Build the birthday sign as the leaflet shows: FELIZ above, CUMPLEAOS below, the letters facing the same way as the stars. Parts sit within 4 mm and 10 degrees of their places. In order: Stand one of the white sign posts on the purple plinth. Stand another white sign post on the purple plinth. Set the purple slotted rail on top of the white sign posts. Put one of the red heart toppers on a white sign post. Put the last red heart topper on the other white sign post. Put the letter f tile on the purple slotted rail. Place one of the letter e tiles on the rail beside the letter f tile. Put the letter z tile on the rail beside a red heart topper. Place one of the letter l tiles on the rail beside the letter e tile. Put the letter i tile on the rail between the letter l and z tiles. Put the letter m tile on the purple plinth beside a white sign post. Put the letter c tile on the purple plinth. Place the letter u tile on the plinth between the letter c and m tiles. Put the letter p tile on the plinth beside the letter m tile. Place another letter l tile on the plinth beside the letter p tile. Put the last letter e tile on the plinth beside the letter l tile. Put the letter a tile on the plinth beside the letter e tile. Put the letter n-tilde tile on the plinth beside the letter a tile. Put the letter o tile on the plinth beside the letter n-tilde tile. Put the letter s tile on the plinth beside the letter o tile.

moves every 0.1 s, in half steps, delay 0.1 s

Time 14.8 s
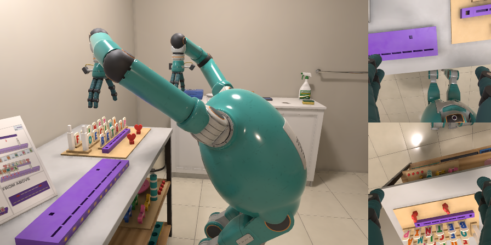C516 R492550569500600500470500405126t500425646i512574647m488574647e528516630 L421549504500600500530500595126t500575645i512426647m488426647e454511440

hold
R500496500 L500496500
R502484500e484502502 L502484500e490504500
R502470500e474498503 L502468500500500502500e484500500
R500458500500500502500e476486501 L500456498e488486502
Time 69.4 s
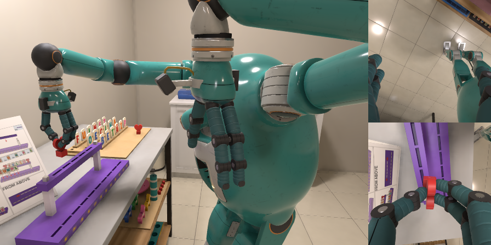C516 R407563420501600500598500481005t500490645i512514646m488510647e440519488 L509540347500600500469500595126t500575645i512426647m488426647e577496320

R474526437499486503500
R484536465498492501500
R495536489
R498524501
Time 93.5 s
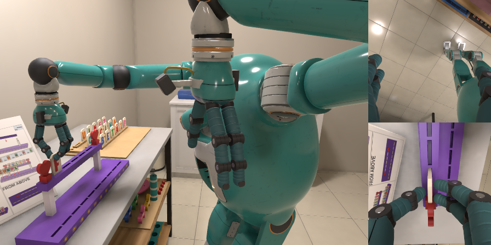C516 R405571426499600498599501489016t500483646i512516646m488515646e439523494 L509540347500600500469500595126t500575645i512426647m488426647e577496320

R498426523501500502500
R498440557502500504500e497466551
R497464587502500504500e496480585
R496492606500500504500
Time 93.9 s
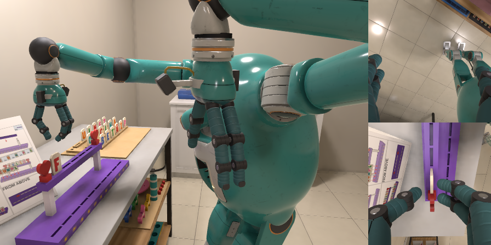C516 R405558435497600499599503489021t500480646i512518647m488519647e438517504 L509540347500600500469500595126t500575645i512426647m488426647e578496320

R495510608500500504500
R496516606502500504500
R497516605502500504500
R496518606502500504500
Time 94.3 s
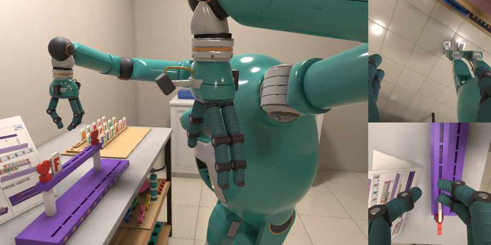C516 R404560461493600499599507489021t500480646i512518647m488519647e441519526 L509540347500600500469500595126t500575645i512426647m488426647e578496320

R497518607502502504500
R497520607502502504500
R496518606502500504500e544492585
R496518606502500504500e548488581
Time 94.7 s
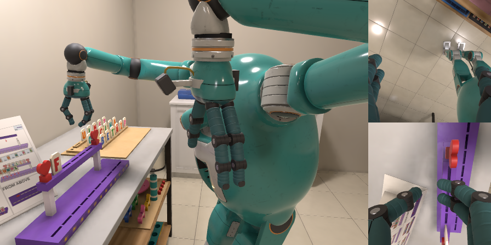C516 R403564481490599500599510488021t500480646i512518647m488519647e449519546 L509540347500600500469500595126t500575645i512426647m488426647e578496320

R497518605502500504500e552488575
R496520606500500504500
R496518606500500504500
R497520607502502504500
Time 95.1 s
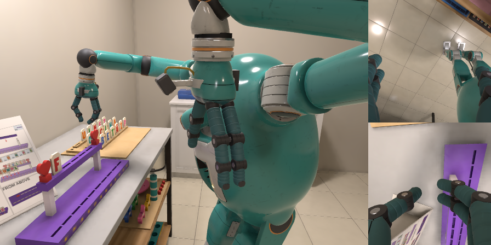C516 R402568504487599500598513489021t500480646i512518647m488519647e461517562 L509540347500600500469500595126t500575645i512426647m488426647e578496320

R497516607502502504500
R498518606500500504500
R496518606501500506500
R496518606
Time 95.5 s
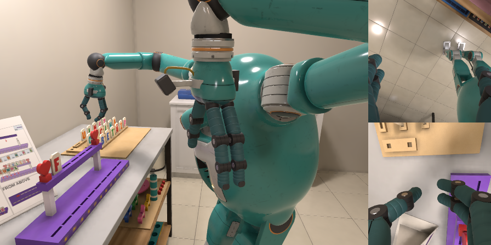C516 R402572527484599501598516488021t500480646i512518647m488519647e473512572 L509540347500600500469500595126t500575645i512426647m488426647e578496320

R496518606502500504500
R498518606503500505500
R497520605501500506500
R497530603500502504500
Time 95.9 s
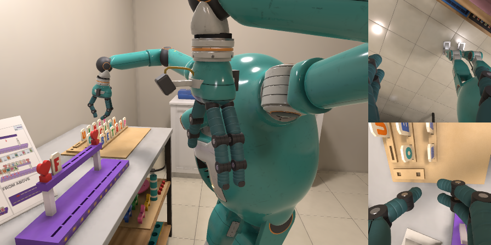C516 R401576551480598502597520488021t500480646i512518647m488519647e482507576 L509540347500600500469500595126t500575645i512426647m488426647e578496320

R497544596502502504500
R497562578503500505500
R497574555
R498572530502500504500
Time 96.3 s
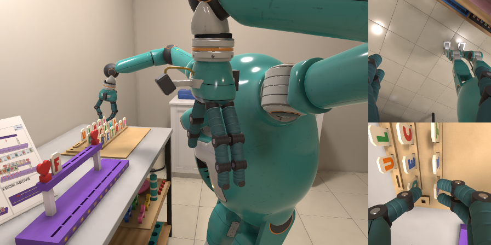C516 R400587569477597503597523488021t500480646i512518647m488519647e484508577 L509540347500600500469500595126t500575645i512426647m488426647e578496320

R499560512
R501550502
R500538500
R499520498
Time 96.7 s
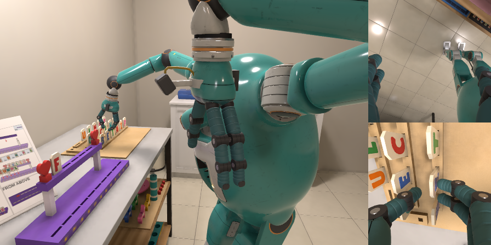C516 R400600572476597503596524488021t500480646i512518647m488519647e482513577 L509540347500600500469500595126t500575645i512426647m488426647e578496320

R500506500
hold
hold
R502504499t500505500i500496500m500496500
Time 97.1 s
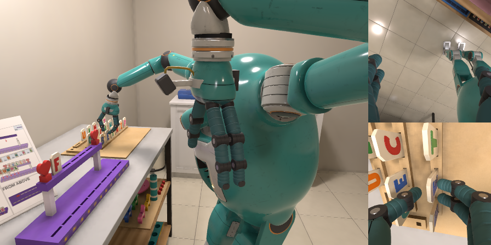C516 R400601572476597503596524488021t500480646i512518647m488519647e482513577 L509540347500600500469500595126t500575645i512426647m488426647e578496320

R503508501i500495500m500495500
R501508502t500506500i500495500m500495500
R500504500t500505500i500495500m500495500
Rt500505500i500495500m500495500
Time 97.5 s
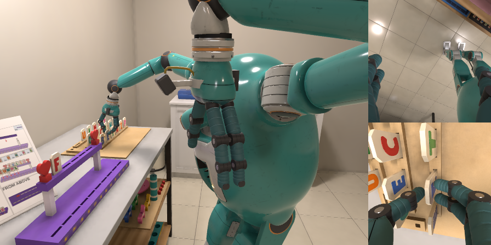C516 R400602572476597503596524488010t500486646i512513647m488513647e482514577 L509540347500600500469500595126t500575645i512426647m488426647e578496320

Rt500505500i500495500m500495500
Rt500505500i500494500m500495500
R500498500t500502499i500499499m500499499
R502494499t500505497i500497498m500497498
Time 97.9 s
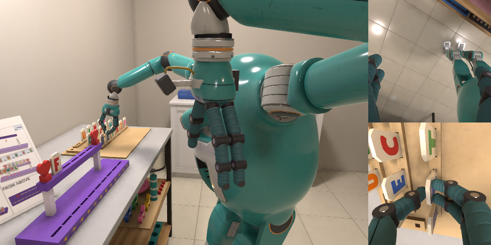C516 R400602572476597503596524488004t500489646i512510648m488510647e482514577 L509540347500600500469500595126t500575645i512426647m488426647e578496320

R503490501t500508496i500494497m500495497
R507488501t500509496i500493497m500493497
R511486499
R512480496498500501500i500493497
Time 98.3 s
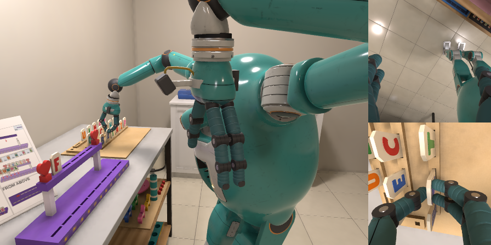C516 R402600572476597504596524488002t500491645i512510647m488510646e483511578 L509540347500600500469500595126t500575645i512426647m488426647e578496320

R513476498t500507497
R508468498
R503456496499500498500
R500438487
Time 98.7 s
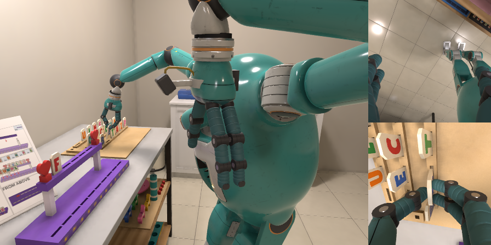C516 R403593571476597503596524488002t500491645i512510647m488510646e486507578 L509540347500600500469500595126t500575645i512426647m488426647e578496320

R502424472500500496500
R502422447499500494500
R503432427499500494500
R501452410499500494500
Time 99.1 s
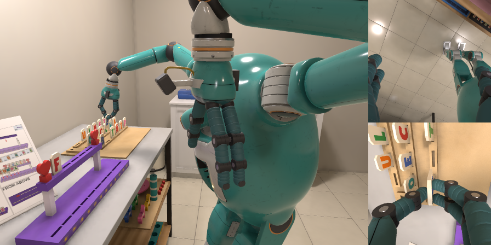C516 R404577561479598502597521488002t500491645i512510647m488510646e487503577 L509540347500600500469500595126t500575645i512426647m488426647e578496320

R502468398499502494500
R502478394500502496500e461520486
R502480394500500496500e452524480
R501480392499500494500
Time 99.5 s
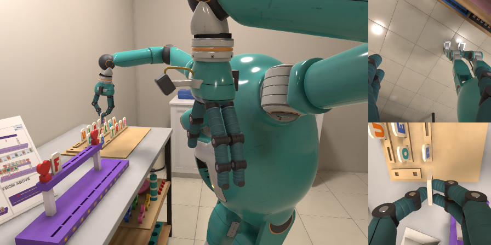C516 R404570535483599502598517487002t500491645i512510647m488510646e479507574 L509540347501600500469500595126t500575645i512426647m488426647e577496320

R503482393499500494500
R503484393499500494500
R503482393
R501482392498500496500
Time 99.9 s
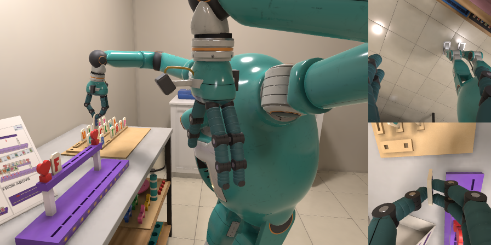C516 R405567515487599502598514487002t500491645i512510647m488510646e466515566 L509540347501600500469500595126t500575645i512426647m488426647e577496320

R501482392497500495500
R502482391499500494500
R503482393499500494500e441508425
R503482393499500494500
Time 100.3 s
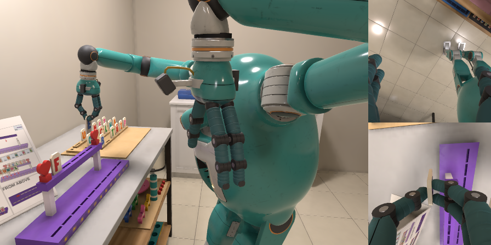C516 R406563491491600501599509486002t500491645i512510647m488510646e452519551 L509540347501600500469500595126t500575645i512426647m488426647e577496320

R502482394
R503484393500500496500
R503482393499500494500e465480410
R502482391e471472409
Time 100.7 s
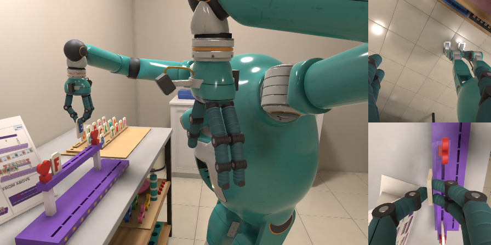C516 R406558465495600501599505486002t500491645i512510647m488510646e442518532 L509540347500600500469500595126t500575645i512426647m488426647e577496320

R502482394498500496500
R503496393497500495500
R502504398498500496500
R502532420498500496500
